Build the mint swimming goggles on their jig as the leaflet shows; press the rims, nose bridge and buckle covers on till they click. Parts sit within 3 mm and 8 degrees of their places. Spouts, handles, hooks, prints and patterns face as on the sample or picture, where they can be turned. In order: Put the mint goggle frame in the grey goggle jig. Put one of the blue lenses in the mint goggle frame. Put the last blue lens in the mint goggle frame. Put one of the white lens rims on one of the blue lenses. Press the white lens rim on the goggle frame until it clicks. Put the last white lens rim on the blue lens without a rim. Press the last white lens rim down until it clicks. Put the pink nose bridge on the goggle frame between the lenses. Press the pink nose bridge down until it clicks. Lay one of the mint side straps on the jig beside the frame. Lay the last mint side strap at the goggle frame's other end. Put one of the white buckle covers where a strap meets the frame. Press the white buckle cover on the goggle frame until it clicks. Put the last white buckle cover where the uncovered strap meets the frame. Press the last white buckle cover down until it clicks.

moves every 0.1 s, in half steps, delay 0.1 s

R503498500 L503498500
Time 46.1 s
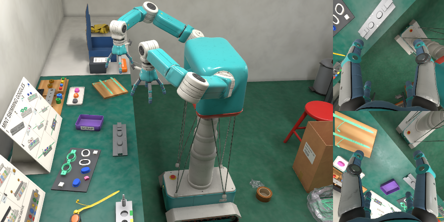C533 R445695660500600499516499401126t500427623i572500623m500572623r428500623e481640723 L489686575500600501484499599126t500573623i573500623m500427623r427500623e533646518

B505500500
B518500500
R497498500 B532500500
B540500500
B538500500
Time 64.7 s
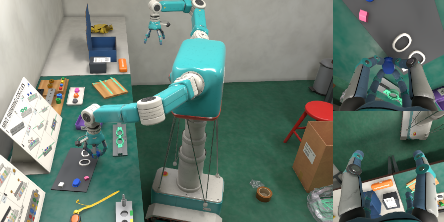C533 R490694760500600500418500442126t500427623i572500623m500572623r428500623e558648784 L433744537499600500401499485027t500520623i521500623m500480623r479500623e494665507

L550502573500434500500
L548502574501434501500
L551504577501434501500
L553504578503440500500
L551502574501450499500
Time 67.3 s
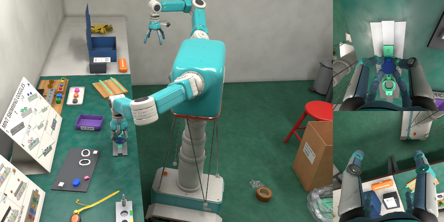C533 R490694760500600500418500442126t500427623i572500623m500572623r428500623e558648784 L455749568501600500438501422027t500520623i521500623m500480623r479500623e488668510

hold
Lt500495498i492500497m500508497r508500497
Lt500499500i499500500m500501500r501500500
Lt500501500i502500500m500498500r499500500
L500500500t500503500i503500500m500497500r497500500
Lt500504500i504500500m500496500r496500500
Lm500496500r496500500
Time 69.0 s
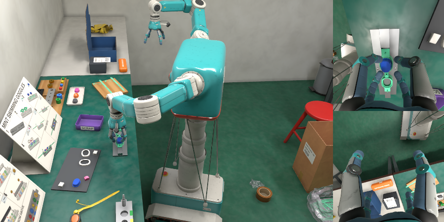C533 R490694760500600500418500442126t500427623i572500623m500572623r428500623e558648784 L452743564501600501437501422038t500526623i526500623m500474623r473500623e491665509

L451494409500512500500
L448498406499514501500
L448498406499516501500
L449498404500516500500
L449498404500516500500
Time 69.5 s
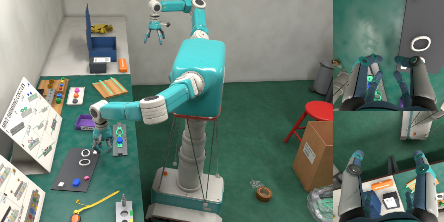C533 R489694760500600500418500442126t500427623i572500623m500572623r428500623e558648784 L438742539500600501429501430040t500527623i526500623m500473623r473500623e497663506

L449498407499516501500
L451498409499516501500
L449498407499514501500
L451502409499512499500e468516517
L452506413499510499500
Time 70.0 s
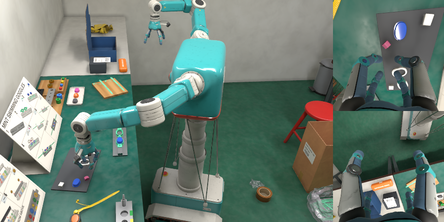C533 R490694760500600500418500442126t500427623i572500623m500572623r428500623e558648784 L426742517500600501420500439040t500527623i526500623m500473623r473500623e494667506

L460510428499508501500
L475518450
L489516474
L495506490
hold
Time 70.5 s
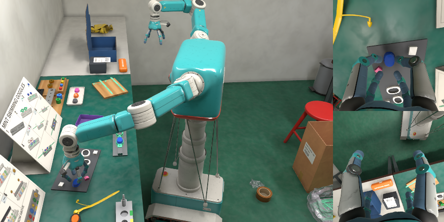C533 R489694760500600500418500442126t500427623i572500623m500572623r428500623e558648784 L416747501500600500417500444040t500527623i526500623m500473623r473500623e486673511

hold
hold
hold
L499504499500498500500t500499500i499500500m500501500r501500500
L497514497500496500500
L497524497500496500500
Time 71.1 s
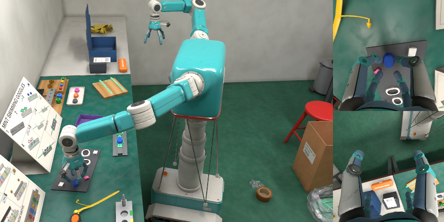C533 R490694760500600500418500442126t500427623i572500623m500572623r428500623e558648784 L416748500500600500418500443039t500526623i526500623m500473623r474500623e485673511

L499526499
L500518500500498500500
L503508500
L503502500
hold
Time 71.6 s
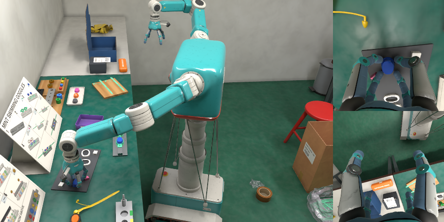C533 R489694760500600500418500442126t500427623i572500623m500572623r428500623e558648784 L416753500500600500419500441038t500526623i526500623m500474623r474500623e484677512

hold
Lt500495500i495500500m500504500r505500500
hold
Lt500495500i495500500m500504500r505500500
Lt500495500i495500500m500505500r505500500
Lt500498499i496500499m500503499r504500499
Lt500494497i490500496m500509496r510500496
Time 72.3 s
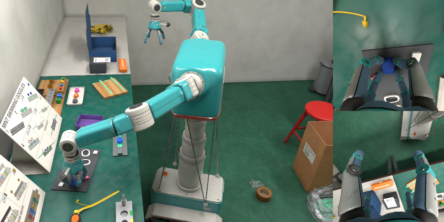C533 R489694760500600500418500442126t500427623i572500623m500572623r428500623e558648784 L416753500500600500419500441030t500521624i522500624m500477624r478500624e484677512

Lt500490494i484500492m500515493r516500492
Lt500488494i483500491m500516492r517500491
Lt500489495i484500492m500515493r516500492
hold
hold
L500484500
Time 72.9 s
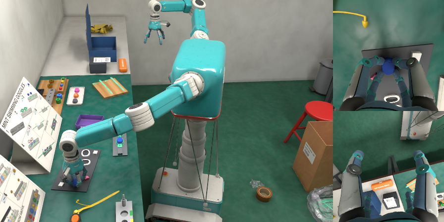C533 R489694760500600500418500442126t500427623i572500623m500572623r428500623e558648784 L416753500500600500419500441028t500520622i520500623m500478622r479500623e484677512

L503468503
L509450519
L517444540500498500500
L530462568500494500500
L539488590500490500500
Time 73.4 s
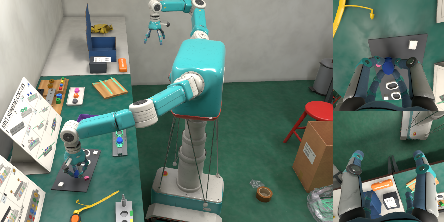C533 R489694760500600500418500442126t500427623i572500623m500572623r428500623e558648784 L418743506500600500420500441028t500520622i520500623m500478622r479500623e487671510

L544500603500490500500
L543502604501488501500
L543502604501488501500
L544502603501488499500
L544502603501488499500
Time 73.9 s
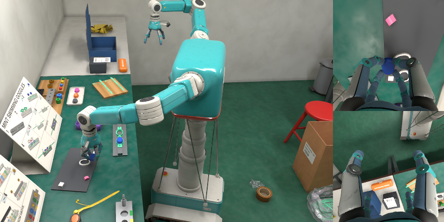C533 R490694760500600500418500442126t500427623i572500623m500572623r428500623e558648784 L430744533500600499426499433028t500520622i520500623m500478622r479500623e493666507

L544502603501486501500e488496508
L544502603501486501500e477500514
L544500603500488500500e470504518
L544502603501488499500
L543502602501488499500
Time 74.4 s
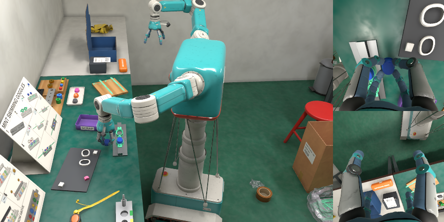C533 R490694760500600500418500442126t500427623i572500623m500572623r428500623e558648784 L440744558499600500433499425028t500520622i520500623m500478622r479500623e489666510

L542500599500490500500
L541502592501492501500
L531500572
L522498550
L511498526
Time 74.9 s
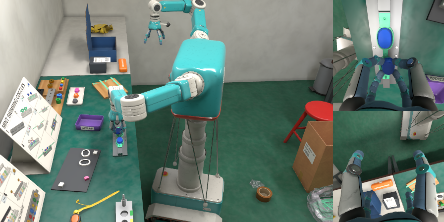C533 R489694760500600500418500442126t500427623i572500623m500572623r428500623e558648784 L451745584500600500439500420028t500520622i520500623m500478622r479500623e477670518

hold
L501498501
hold
Lt500490496r517500491
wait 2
L500506500500498500500
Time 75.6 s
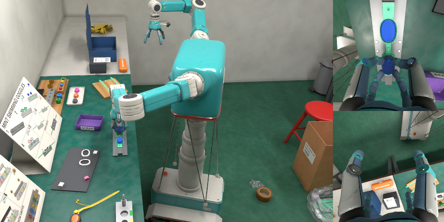C533 R489694760500600500418500442126t500427623i572500623m500572623r428500623e558648784 L452746586500600500439500420028t500520623i520500623m500478622r479500623e475671520

L500514500503498500500
L501516501
L500514500
hold
L501502499
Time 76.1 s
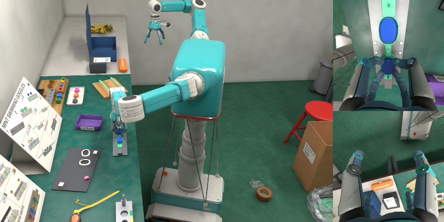C533 R490694760500600500418500442126t500427623i572500623m500572623r428500623e558648784 L452749586500600502440501420028t500520623i520500623m500478622r479500623e475673520

hold
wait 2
Lt500495498i492500497m500508497r509500496
Lt500501500i499500500m500501500r501500500
Lt500502500i501500500m500498500r498500500
Lt500502500i503500500m500497500r497500500
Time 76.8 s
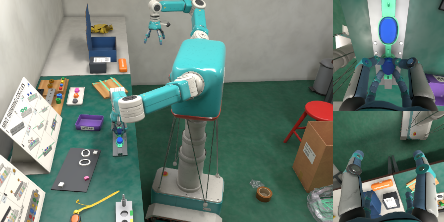C533 R490694760500600500418500442126t500427623i572500623m500572623r428500623e558648784 L452749586500600502440501420029t500521623i521500623m500478623r479500623e475673520

Lt500503500i504500500m500496500r496500500
Lt500503500i504500500
Li504500501m500497500r496500500
Li504500501
L501494501i504500501m500501500r499500500
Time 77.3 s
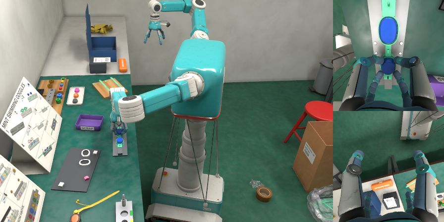C533 R490694760500600500418500442126t500427623i572500623m500572623r428500623e558648784 L452749586500600502440501420038t500525623i523500622m500474623r474500623e475673520

L501486501i505500501e499488504
L501472501i503500501m500501500
L500456500497500500500t500501500i501500500
L501454499m500499500
L500464500t500501500
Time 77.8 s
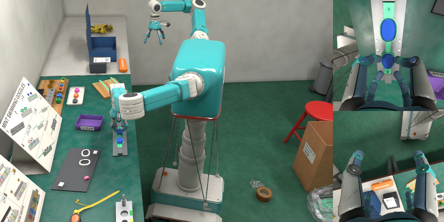C533 R490694760500600500418500442126t500427623i572500623m500572623r428500623e558648784 L452743586500600500440500420037t500525623i527500623m500475623r474500623e475670520

L500480500t500501500
L500490500
hold
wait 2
L503498500
hold
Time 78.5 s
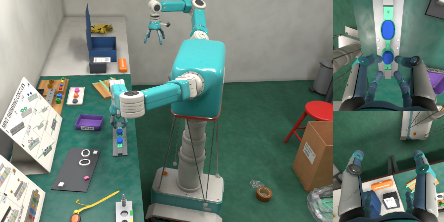C533 R489694760500600500418500442126t500427623i572500623m500572623r428500623e558648784 L452740586500600500440500420039t500527623i527500623m500474623r474500623e476668520

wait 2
Lt500502501i503500502m500497501r496500502
Lt500513504i517500504m500486504r482500504
Lt500527504i539500501m500470504r458500501
Lt500539500i558500489m500461500r439500487
Lt500531497m500466496r452500486
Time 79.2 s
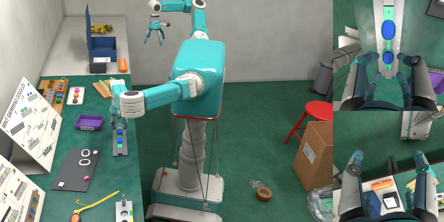C533 R489694760500600500418500442126t500427623i572500623m500572623r428500623e558648784 L452740586500600500440500420064t500539627i542500627m500461626r457500627e476668520

Lt500521496i529500487m500479496r468500484
Li513500492
Li508500494r492500494
hold
L497498494t500491500i506500496m500508500
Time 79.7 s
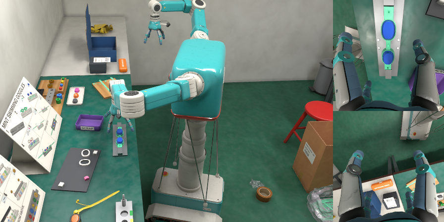C533 R489694760500600500418500442126t500427623i572500623m500572623r428500623e558648784 L452740586500600500440500420126t500573623i591500613m500427623r406500610e476668520

L490498488t500488500m500512500
L476500473500504500500t500489499m500511499
L460502455500508500500t500492499m500510499
L447502440500512500500t500494500m500511500
L439502430500514500500t500494500m500512500
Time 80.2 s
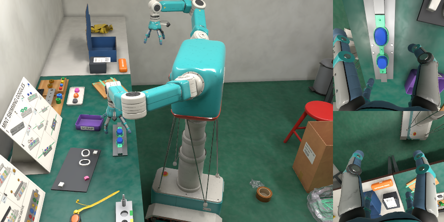C533 R489694760500600500418500442126t500427623i572500623m500572623r428500623e558648784 L447740581500600500438500422105t500560623i597500608m500441623r404500609e478668518

L435504426500516500500t500495500m500512500
L432504424499518501500t500494500m500512498
L432504424499518501500t500493500m500512494
L435506426500516500500t500492500m500512491e493504505
L439516430499514499500t500492499m500509492
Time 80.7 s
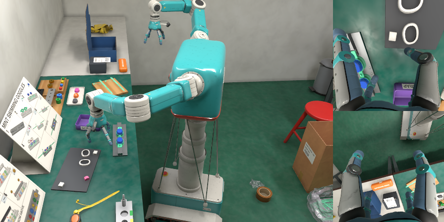C533 R489694760500600500418500442126t500427623i572500623m500572623r428500623e558648784 L429742561500600500427500432078t500550623i596500608m500459621r404500609e481669515

L447528440499512501500t500492497
L463536458499508501500t500491494m500503496
L481530477t500489491
L493520490t500490493m500502499
Lt500494499i499500501m500506497r501500501
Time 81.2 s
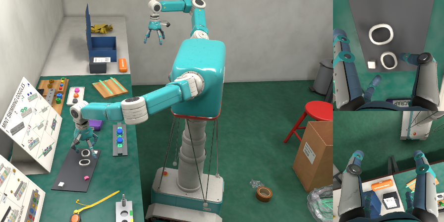C533 R489694760500600500418500442126t500427623i572500623m500572623r428500623e558648784 L417749548500600500421500438054t500536617i596500608m500469612r404500609e478673517

Lt500501500i499500500m500500499r500500499
Lt500500497m500499500
Lt500499498m500500501r499500499
Lt500498500i500500499m500506498r500500499
Lt500501500i503500497m500499500r497500498
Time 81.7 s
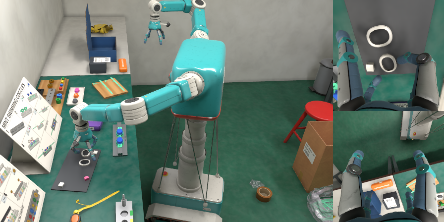C533 R489694760500600500418500442126t500427623i572500623m500572623r428500623e558648784 L416750548500600500421500438048t500531613i593500611m500470611r406500611e478673517

Lt500500498r497500497
L501498499
L501502499r498500498
L501510499500498500500
L503520500
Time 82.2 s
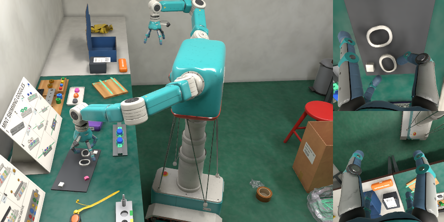C533 R489694760500600500418500442126t500427623i572500623m500572623r428500623e558648784 L416751547500600500421500438047t500531611i592500612m500470611r404500608e478674517

L503526500500498500500
L501522499
L500512500
L500504500
hold
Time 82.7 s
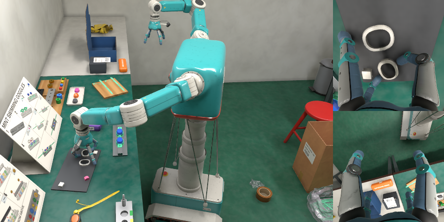C533 R489694760500600500418500442126t500427623i572500623m500572623r428500623e558648784 L416756547500600500422500437048t500531611i592500612m500469611r404500608e477676518

L503498500
hold
hold
Lt500496500m500505501
hold
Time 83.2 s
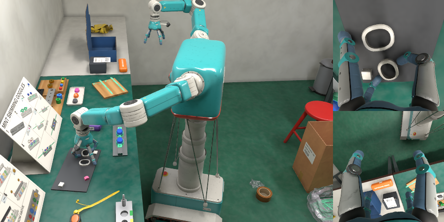C533 R489694760500600500418500442126t500427623i572500623m500572623r428500623e558648784 L416757547500600500422500437048t500531611i592500612m500469611r404500608e477676518

L500500500m500505500
Lt500495500m500505500
Lt500494500m500505500
Lt500498499m500503499r501500501
Lt500497497i502500499m500506497r505500504
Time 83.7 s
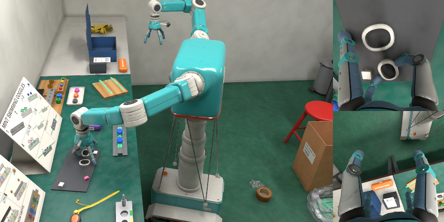C533 R490694760500600500418500442126t500427623i572500623m500572623r428500623e558648784 L416756548500600500422500437038t500525612i592500612m500473612r404500608e477676518

Li499500501
Lt500496498i497500502m500507497r505500504
L501498499t500498499m500504499r505500504
Lt500498500r505500504
Li496500503r505500504
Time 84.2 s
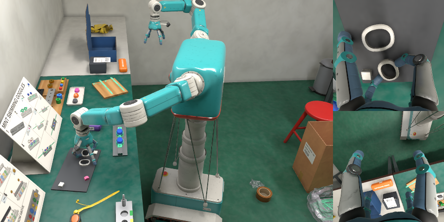C533 R490694760500600500418500442126t500427623i572500623m500572623r428500623e558648784 L416757547500600500422500437038t500525611i591500613m500474610r409500613e477677518

Li495500504r505500503
Lt500497499i504500497r498500498
Li504500497r498500498
Li502500499r496500497
Li501500499r496500497
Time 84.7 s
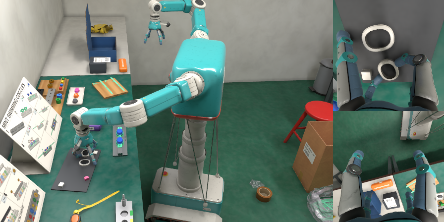C533 R489694760500600500418500442126t500427623i572500623m500572623r428500623e558648784 L416757547500600500422500437038t500525611i593500611m500474611r411500614e477676518

Li501500499
Li502500498r496500497
Li503500498r496500497
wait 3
L500488500
L501472501
L507448504
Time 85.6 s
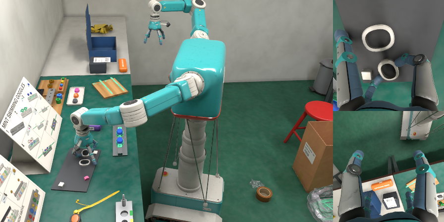C533 R489694760500600500418500442126t500427623i572500623m500572623r428500623e558648784 L416756547500600500422500437038t500525611i595500610m500474611r406500610e477676518

L517434508
L542440522500502500500
L569458537500504500500
L584478545501506499500
L587492547501506499500
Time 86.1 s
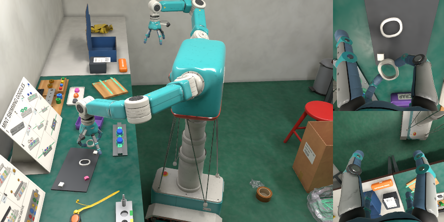C533 R489694760500600500418500442126t500427623i572500623m500572623r428500623e558648784 L423744551500600500422500438038t500525611i594500610m500474611r406500610e483669513

L588498549500506500500
L590500547500506500500
L583508543501506499500
L569514537501504499500e503494500
L548518525e497500503
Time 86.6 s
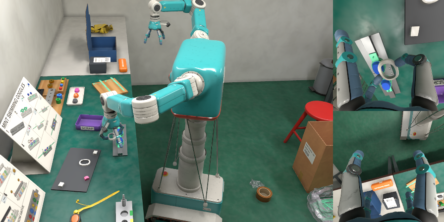C533 R490694760500600500418500442126t500427623i572500623m500572623r428500623e558648784 L448743564500600500418500443038t500525611i594500610m500474611r406500610e489666510

L526516516
L512510505
L504502501
hold
L500498500
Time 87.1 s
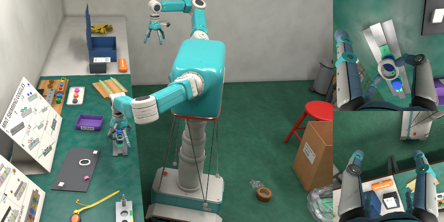C533 R489694760500600500418500442126t500427623i572500623m500572623r428500623e558648784 L455747568500600500418500443038t500525611i594500610m500474611r406500610e489667510

hold
hold
hold
L500502500500504500500
L499506499500510500500
L499510499500512500500
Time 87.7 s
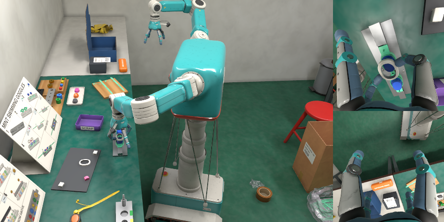C533 R490694760500600500418500442126t500427623i572500623m500572623r428500623e558648784 L455748568500600500416500445038t500525611i594500610m500473611r406500610e488667510

L499512499500512500500
L500514500
L500514500
L500510500
L500506500
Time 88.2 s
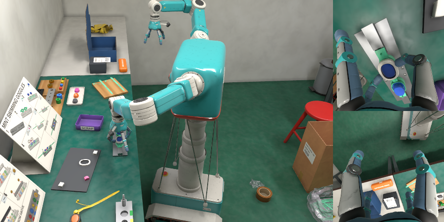C533 R489694760500600500418500442126t500427623i572500623m500572623r428500623e558648784 L454752568500600500413500451038t500525611i594500610m500473611r406500610e487669510

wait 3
Lt500499499i501500499m500502499r499500499
Lt500501500i501500500m500501500r499500500
Lt500502500m500499500
Lt500503500m500497500r501500501
Li500500501r501500501
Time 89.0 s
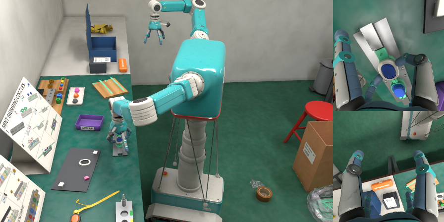C533 R490694760500600500418500442126t500427623i572500623m500572623r428500623e558648784 L454752568500600500413500451041t500527611i594500610m500473611r405500609e487669511

Li498500502
Lt500501500i501500500r500500499
Li501500499r499500499
L503494500
L503488500500496500500i502500498
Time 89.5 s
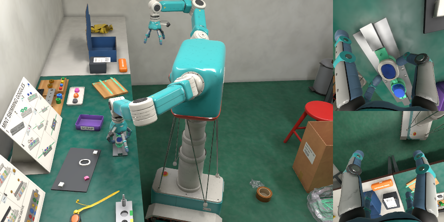C533 R489694760500600500418500442126t500427623i572500623m500572623r428500623e558648784 L454752568500600500413500451045t500529611i595500610m500470611r405500609e487669511

L500482500501486501500
L499480501501472501500
L499478501499462501500
L500478500500458500500
L500480500500464500500
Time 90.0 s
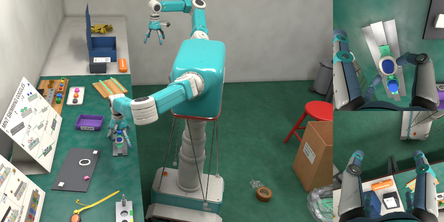C533 R489694760500600500418500442126t500427623i572500623m500572623r428500623e558648784 L454748568500600500426500433045t500529611i596500609m500470611r404500609e488668510

L500484500500476500500
L500490500500488500500
L501494499500494500500
hold
hold
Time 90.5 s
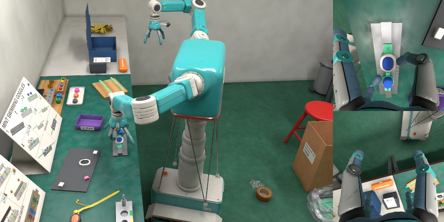C533 R489694760500600500418500442126t500427623i572500623m500572623r428500623e558648784 L454745568500600500438500421045t500529611i596500609m500470611r404500609e489667510

hold
Lt500486503i490500507m500508503r510500507
Lt500484503i480500513r520500513
Li481500512m500508503
Lt500495502i479500510m500509503r521500510
Li478500508m500509502r522500508
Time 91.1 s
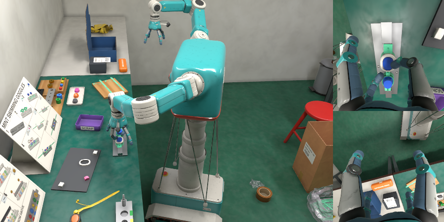C533 R489694760500600500418500442126t500427623i572500623m500572623r428500623e558648784 L454745568500600500438500421023t500514614i579500620m500478614r421500620e489667510

Lt500501502i478500507m500506502r522500507
Lt500501502i478500504m500502503r523500504
Lt500501502i477500502m500498504r523500503
Lt500501502i477500501m500497504r523500501
Lt500503503i478500499m500496504r522500499
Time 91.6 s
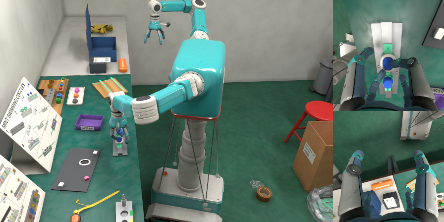C533 R489694760500600500418500442126t500427623i572500623m500572623r428500623e558648784 L454745568500600500438500421019t500515618i547500628m500482619r454500628e489667510

Lt500506505i481500497m500497503r517500498
Lr512500497
L500498500500502500500i491500496r508500497
L501500501500508500500r506500496
L503502500500512500500
